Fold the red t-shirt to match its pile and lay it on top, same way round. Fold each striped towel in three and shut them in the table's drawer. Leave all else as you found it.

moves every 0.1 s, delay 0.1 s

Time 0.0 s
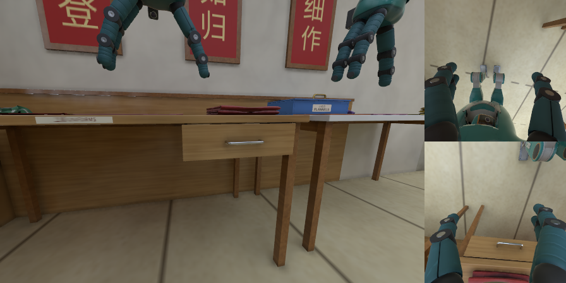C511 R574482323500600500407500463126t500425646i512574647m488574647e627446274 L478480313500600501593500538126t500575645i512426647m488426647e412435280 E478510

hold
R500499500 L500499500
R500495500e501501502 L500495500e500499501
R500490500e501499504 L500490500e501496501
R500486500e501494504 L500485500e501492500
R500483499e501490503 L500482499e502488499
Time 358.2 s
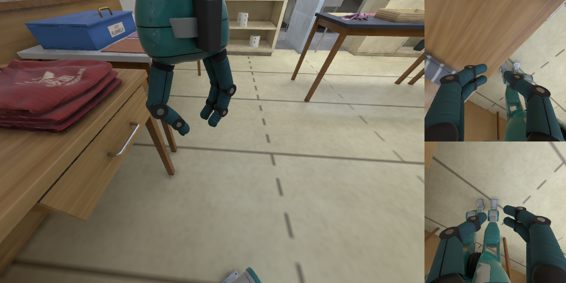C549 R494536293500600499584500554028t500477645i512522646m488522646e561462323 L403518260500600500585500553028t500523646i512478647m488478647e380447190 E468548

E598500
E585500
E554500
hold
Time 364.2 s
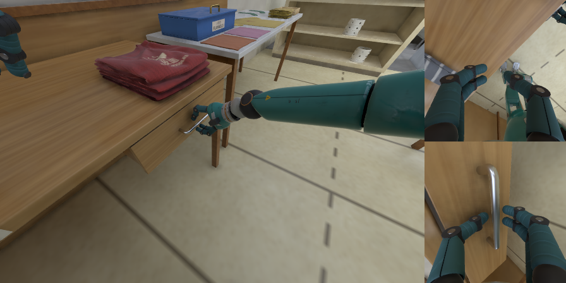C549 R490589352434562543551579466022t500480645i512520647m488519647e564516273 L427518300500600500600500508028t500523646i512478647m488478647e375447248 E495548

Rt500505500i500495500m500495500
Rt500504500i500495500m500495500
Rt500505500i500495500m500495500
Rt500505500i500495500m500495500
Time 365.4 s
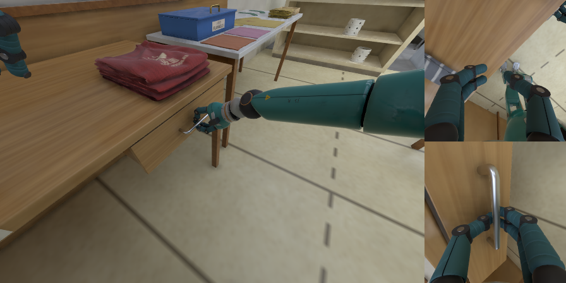C549 R490589352434562543552579466000t500494645i512504646m488504646e564516273 L427518300500600500600500508028t500523646i512478647m488478647e375447248 E495548

Rt500522486
Rm500483491
Rt500520487i500484491
R501499499
R504499498
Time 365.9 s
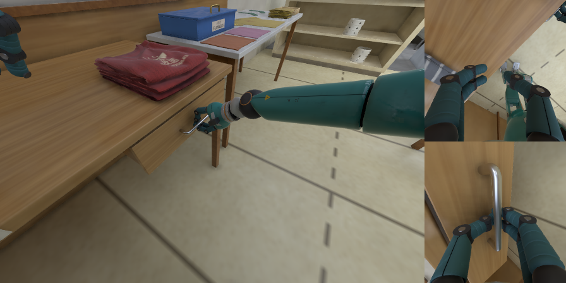C549 R489589352434562543552579466000t500498643i512502644m488502645e564516273 L427518300500600500600500508028t500523646i512478647m488478647e375447248 E495548

R507500496
R509500494
R510500493
R511500493
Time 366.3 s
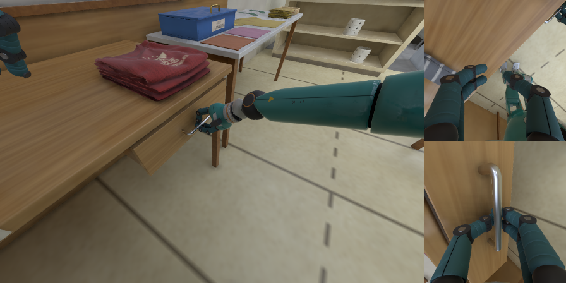C549 R491589350434562544552579466000t500498643i512502644m488502645e568516273 L427518300500600500600500508028t500523646i512478647m488478647e375447248 E495548

R512500492
R514500491
R515500490
R516501489
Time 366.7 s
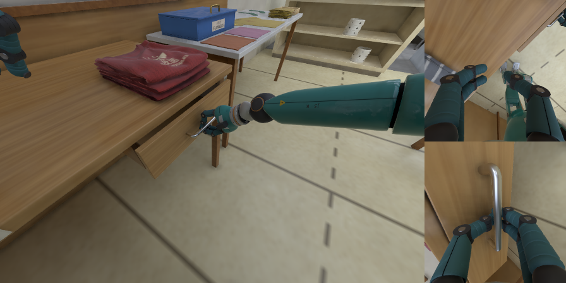C549 R496589348434562544552579466000t500498643i512502644m488502645e574515272 L427518300500600500600500508028t500523646i512478647m488478647e375447248 E495548

R517501489
R518501489499500500500
R518501488
R519501488
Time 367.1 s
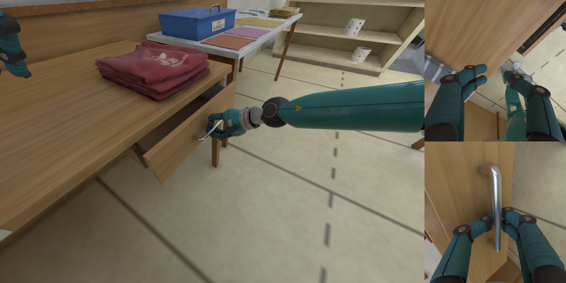C549 R502589343434562544552579466000t500498643i512502644m488502644e583514271 L427518300500600500600500508028t500523646i512478647m488478647e375447248 E495548

R520501487
R520501487
R520501487
R520501487
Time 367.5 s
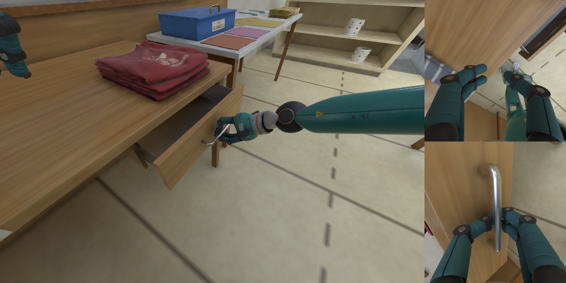C549 R509589338434562544551579466000t500498643i512502644m488501644e591512269 L427518300500600500600500508028t500523646i512478647m488478647e375447248 E495548

R520501487
R520500487
R520500488
R519501488500501501500
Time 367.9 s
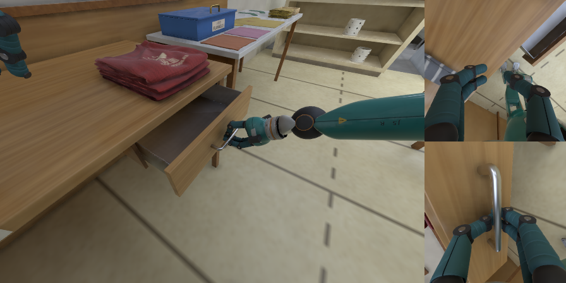C549 R517589333434562543552579466000t500498643i512501644m488501644e599510265 L427518300500600500600500508028t500523646i512478647m488478647e375447248 E495548

R518500488
R518500489
R518501490
R516500490
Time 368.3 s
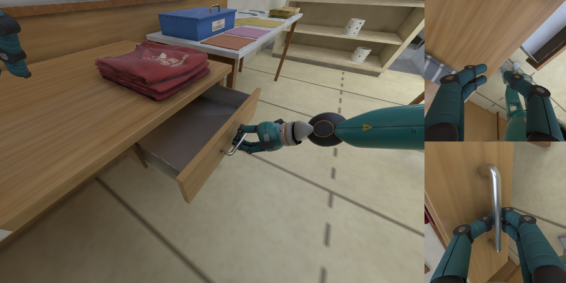C549 R524589329434561544551579466000t500498643i512501644m488501644e605510260 L427518300500600500600500508028t500523646i512478647m488478647e375447248 E495548

R516500490
R515500491
R514500492
R512500493
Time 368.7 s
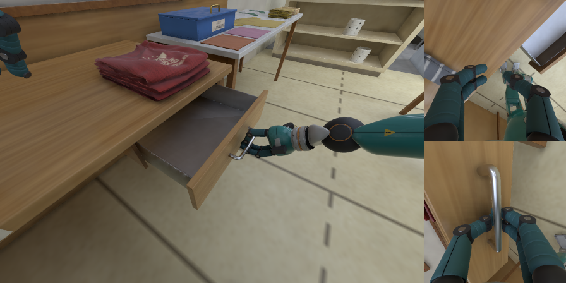C549 R530589325434561544551579466000t500498643i512501644m488501644e610511255 L427518300500600500600500508028t500523646i512478647m488478647e375447248 E495548

R511500494
R510501495
R509500496
R506500497
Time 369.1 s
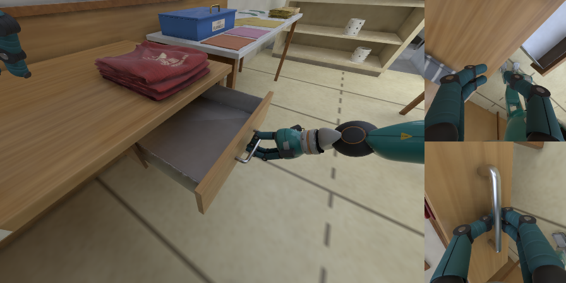C549 R534589322434561544551579466000t500498643i512501644m488501644e613511251 L427518300500600500600500508028t500523646i512478647m488478647e375447248 E495548

Ri500485492
hold
hold
R502500499
R504500498
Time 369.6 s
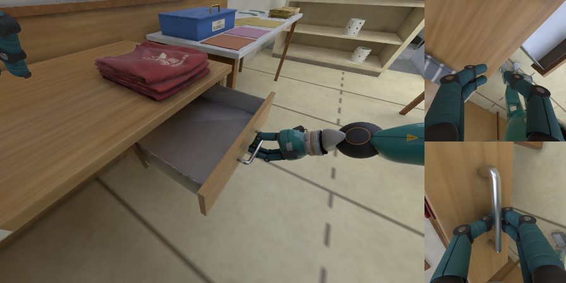C549 R535589321434561544551579466000t500498643i512501644m488501644e614511250 L427518300500600500600500508028t500523646i512478647m488478647e375447248 E495548

R506500497
R507500496
R507500496
R507500496
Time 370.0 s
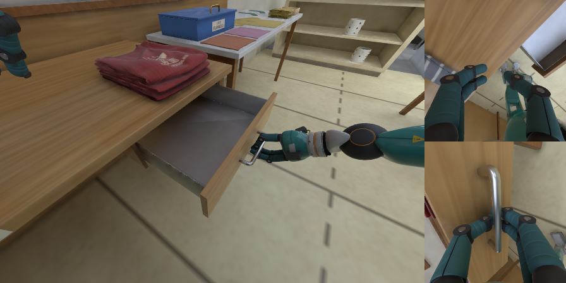C549 R537589320434561544551579466000t500498643i512501644m488501644e615511248 L427518300500600500600500508028t500523646i512478647m488478647e375447248 E495548

R506500497
R506500497
R507500496
R507500496
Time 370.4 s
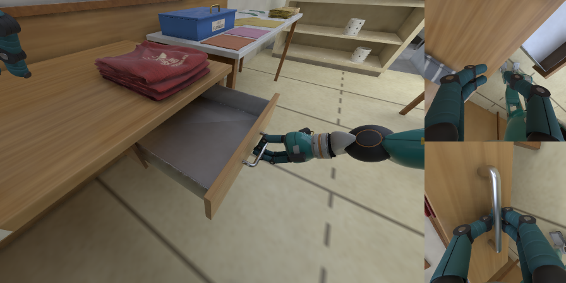C549 R539589319434561544551579466000t500498643i512501644m488501644e616511246 L427518300500600500600500508028t500523646i512478647m488478647e375447248 E495548

R506500497
R506500497
R507500496
R507500496
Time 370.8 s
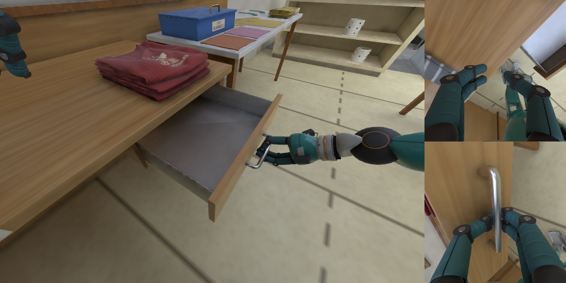C549 R541589317434562544551579466000t500498643i512501644m488501644e617512244 L427518300500600500600500508028t500523646i512478647m488478647e375447248 E495548

R507500497
R507500497
R507500497
R507500497
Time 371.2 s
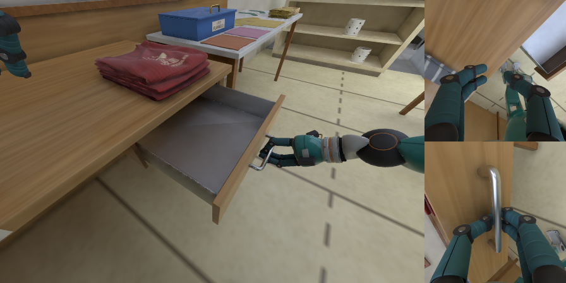C549 R543589316434562544551579466000t500498643i512501644m488501644e618512242 L427518300500600500600500508028t500523646i512478647m488478647e375447248 E495548

R507500497
R507500497
R506500497
R506500497
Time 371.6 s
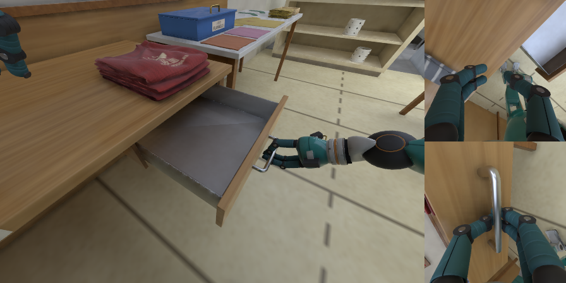C549 R545589314434562544551579466000t500498643i512501644m488501644e620512240 L427518300500600500600500508028t500523646i512478647m488478647e375447248 E495548

R507500497
R507500496
R507500496
R507500497
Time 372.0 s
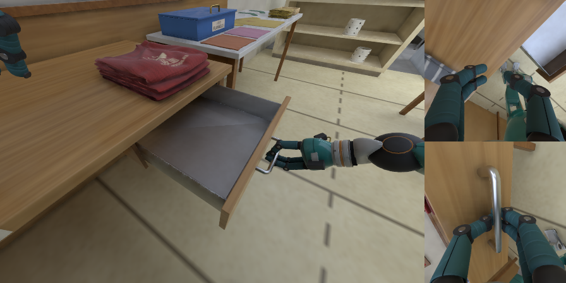C549 R547589313434562544551579466000t500498643i512501644m488501644e621512237 L427518300500600500600500508028t500523646i512478647m488478647e375447248 E495548

R507500497
R507500497
R507500497
R507500497
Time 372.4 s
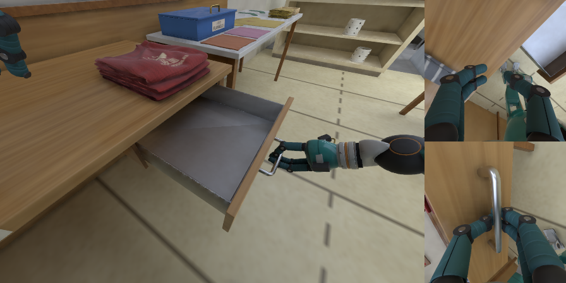C549 R549589312434562543551579466000t500498643i512501644m488501644e622512235 L427518300500600500600500508028t500523646i512478647m488478647e375447248 E495548

R507500497
R507500497
R507500497
R507500497
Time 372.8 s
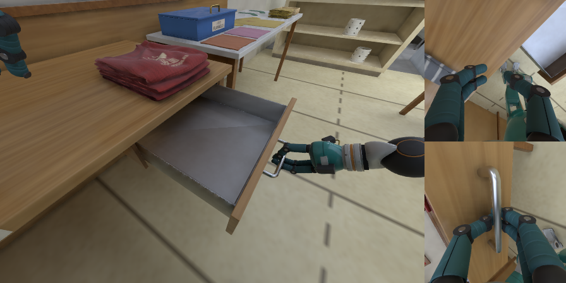C549 R551589310434562543551579466000t500498643i512501644m488501644e622512233 L427518300500600500600500508028t500523646i512478647m488478647e375447248 E495548

R507500497
R506500497
R506500497
R507500497
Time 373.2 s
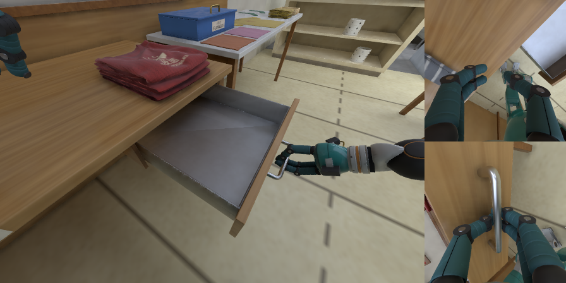C549 R553589309434562543551579466000t500498643i512501644m488501644e623512231 L427518300500600500600500508028t500523646i512478647m488478647e375447248 E495548

R507500497
R507500497
R507500497
R507500497
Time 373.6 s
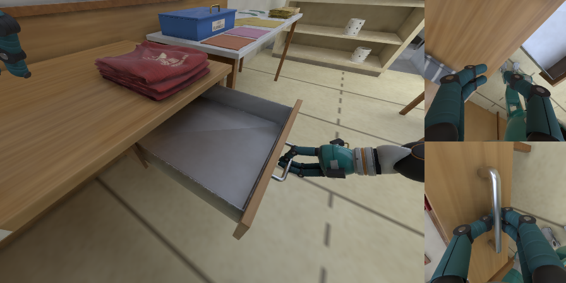C549 R555589308434562543551579466000t500498643i512501644m488501644e624511229 L427518300500600500600500508028t500523646i512478647m488478647e375447248 E495548

R507500497
R507500497501500500500
R507500497
R507500497
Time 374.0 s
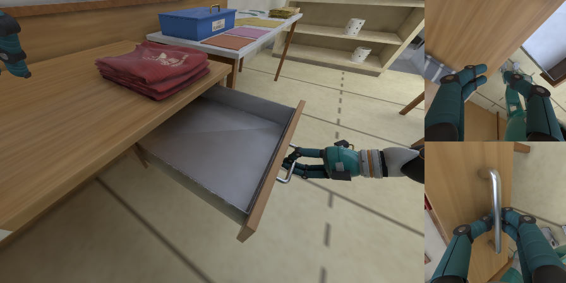C549 R558589306434561544551579466000t500498643i512501644m488501644e625512227 L427518300500600500600500508028t500523646i512478647m488478647e375447248 E495548

R507500497
R507500497
R507500497
R507500497
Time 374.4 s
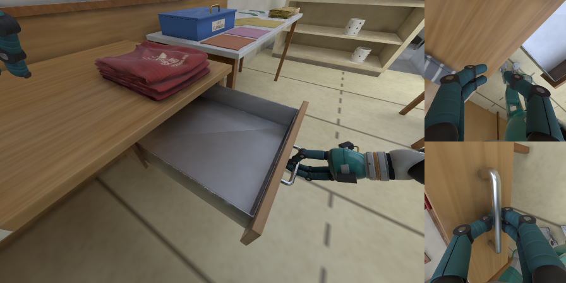C549 R560589305434561544551579466000t500498643i512501644m488501644e625512225 L427518300500600500600500508028t500523646i512478647m488478647e375447248 E495548

R506500497
R506500497
R507500497
R507500496
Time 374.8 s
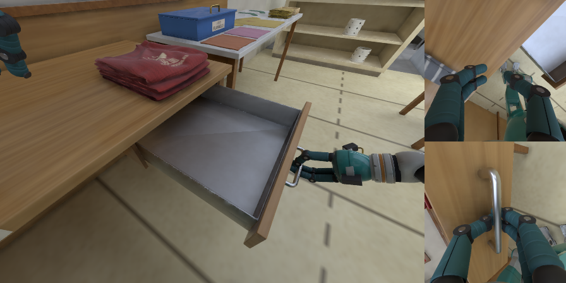C549 R561589304434561544551579466000t500498643i512501644m488501644e626511223 L427518300500600500600500508028t500523646i512478647m488478647e375447248 E495548

R507500496
R507500497
R507500497
R507500497
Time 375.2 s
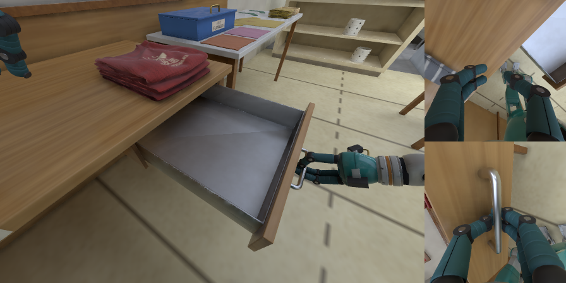C549 R564589302434561544551579466000t500498643i512501644m488501644e626511221 L427518300500600500600500508028t500523646i512478647m488478647e375447248 E495548

R507500497
R507500497
R507500497
R506500497
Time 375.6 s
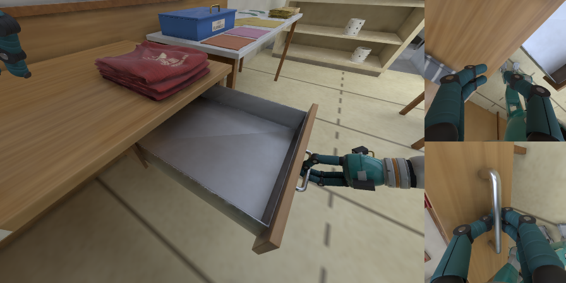C549 R566589301434562544551579466000t500498643i512501644m488501644e627511219 L427518300500600500600500508028t500523646i512478647m488478647e375447248 E495548

R506500497
R507500497
R507500497
R507500497
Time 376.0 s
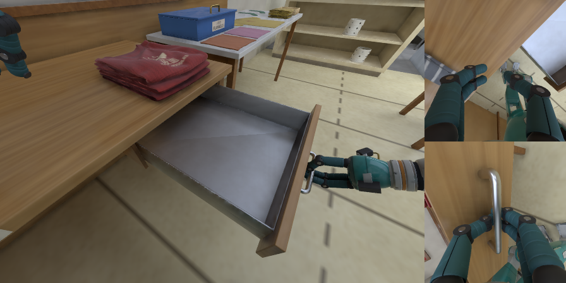C549 R568589299434562543552579466000t500498643i512501644m488501644e627511217 L427518300500600500600500508028t500523646i512478647m488478647e375447248 E495548

R507500497
R507500497
R507500497
R507500497
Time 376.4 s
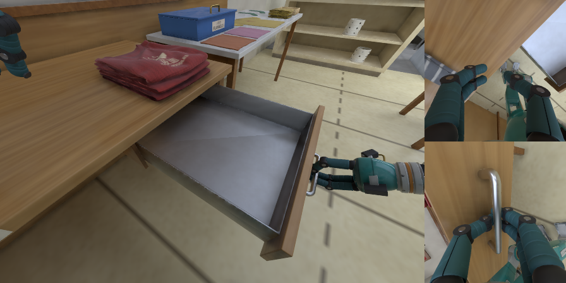C549 R570589298434562543551579466000t500498643i512501644m488501644e628510216 L427518300500600500600500508028t500523646i512478647m488478647e375447248 E495548

R507501497
R507500497
R506500497
R506500497
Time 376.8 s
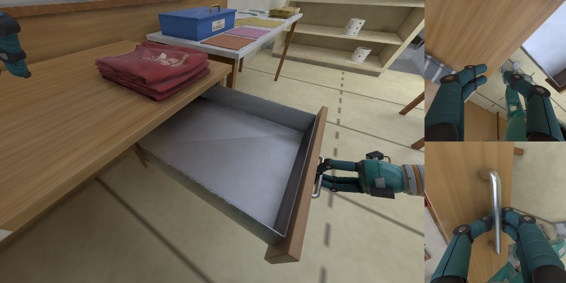C549 R572589297434562543552579466000t500498643i512501644m488501644e628510214 L427518300500600500600500508028t500523646i512478647m488478647e375447248 E495548

R507500497
R507501496
R507500496
R505500498
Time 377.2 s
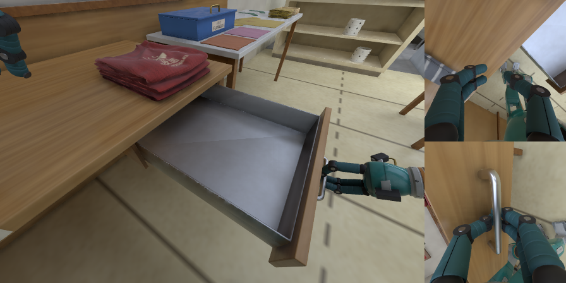C549 R574589295434562543551579466000t500498643i512501644m488501644e629510212 L427518300500600500600500508028t500523646i512478647m488478647e375447248 E495548

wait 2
Rt500512494i500492496m500492496
Rt500500501i500501501m500501501
Rt500490502i500510502m500510502
R501501499500501501500t500482501i500516501m500516501
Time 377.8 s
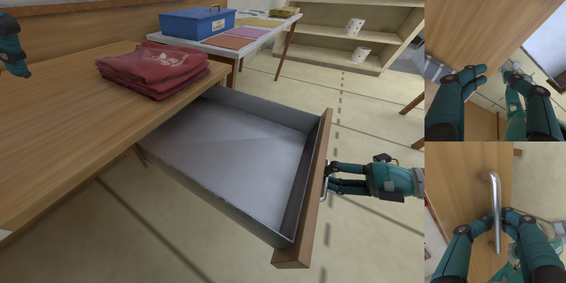C549 R575589295434562543552579466000t500496644i512503645m488503645e629509212 L427518300500600500600500508028t500523646i512478647m488478647e375447248 E495548

R501500499t500479501i500518501m500521501
R500500499500500500500t500481501i500519501m500519501
hold
R499499501t500488501m500507500
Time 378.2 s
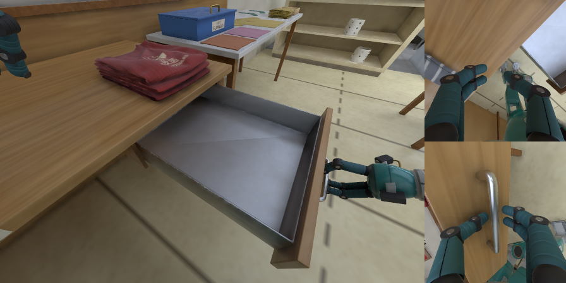C549 R576589294434562544551579466027t500479644i512522647m488523647e629510211 L427518300500600500600500508028t500523646i512478647m488478647e375447248 E495548

R499499501t500489501i500504500
Rt500490501
R501498499
R504496498t500493502
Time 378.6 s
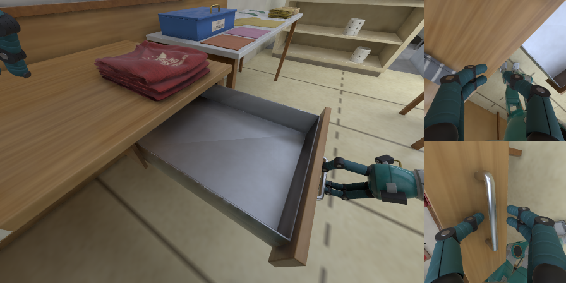C549 R576589294434561544551579466040t500471645i512528647m488528647e629509211 L427518300500600500600500508028t500523646i512478647m488478647e375447248 E495548

R509492494
R514489491t500500501
R515486490t500504500
R514484491t500505499
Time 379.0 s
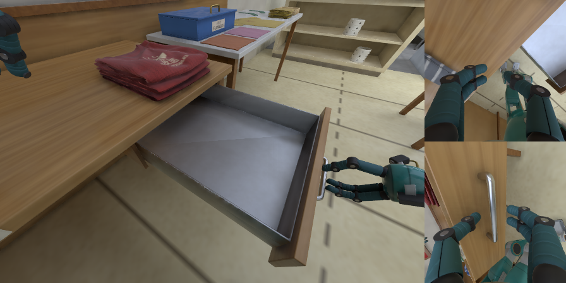C549 R580585291434561544551579466045t500466646i512528647m488528647e631506208 L427518300500600500600500508028t500523646i512478647m488478647e375447248 E495548

R511483493499499497500t500504499
R508483494498496494500
R505481496498495493500
R504479496498494492500t500501500
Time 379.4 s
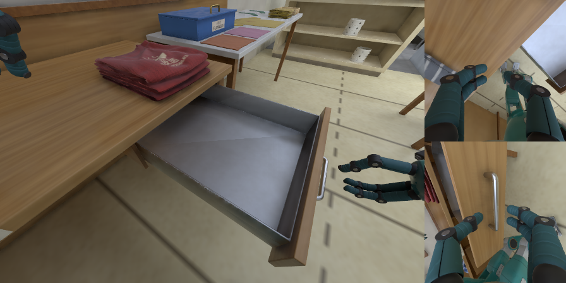C549 R584578288437566540557575466041t500470646i512528647m488528647e635497206 L427518300500600500600500508028t500523646i512478647m488478647e375447248 E495548

R504477495498494492500
R503476495498494492500
R502476495498494492500
R502476496498494491500
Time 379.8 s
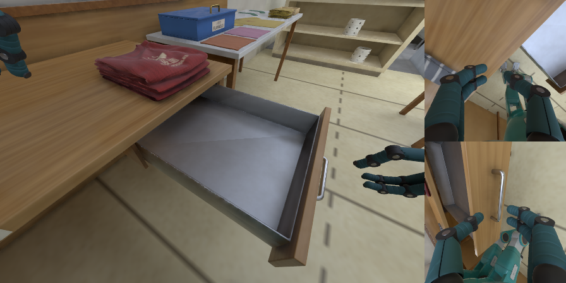C549 R586568286442574533568567470040t500471645i512528647m488528647e640481211 L427518300500600500600500508028t500523646i512478647m488478647e375447248 E495548

R502476496497494491500
R501476497497494492500
R499477497498494492500
R498479497498494492500
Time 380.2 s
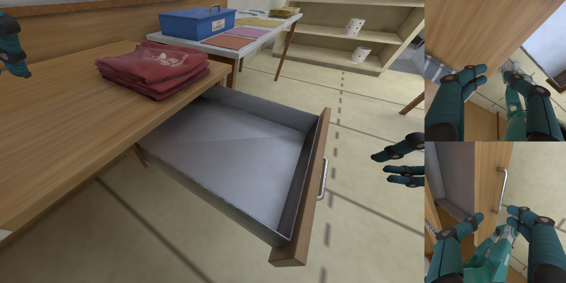C549 R586557285449582526578556474040t500471645i512528647m488528647e641464217 L427518300500600500600500508028t500523646i512478647m488478647e375447248 E495548

R496481498498493491500
R494482499497493491500
R491482501497493491500
R488482502498493491500
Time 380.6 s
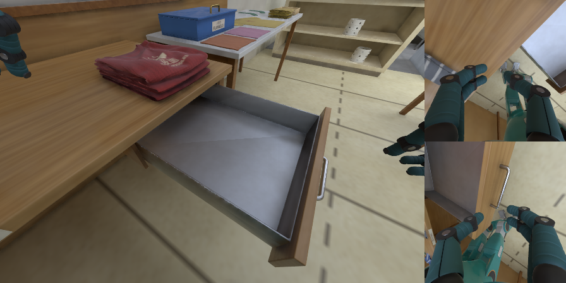C549 R584549284459589518587544480040t500471645i512528647m488528647e640454221 L427518300500600500600500508028t500523646i512478647m488478647e375447248 E495548

R485483503498493491500
R483484504498494491500
R481485506498494491500
R479485507498493491500
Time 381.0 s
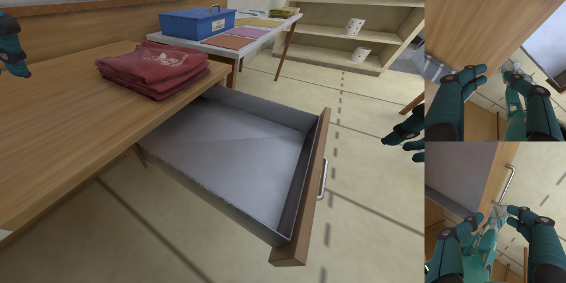C549 R578542286470595512594532487040t500471646i512528647m488528647e639457225 L427518300500600500600500508028t500523646i512478647m488478647e375447248 E495548

R476484508498493491500
R475485508498493491500
R474486509498494491500
R472486509498494491500
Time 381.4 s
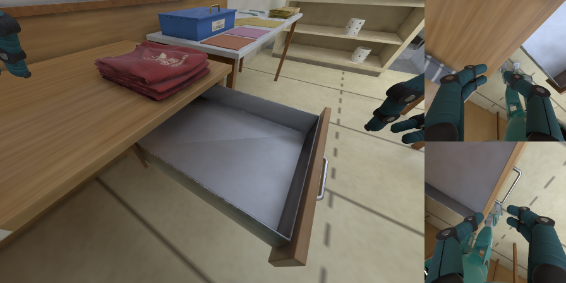C549 R568535289481598506598519495040t500471646i512528647m488528647e637469237 L427518300500600500600500508028t500523646i512478647m488478647e375447248 E495548

R471487510498494491500
R471488510498494491500
R470488510498494491500
R471489510498494492500
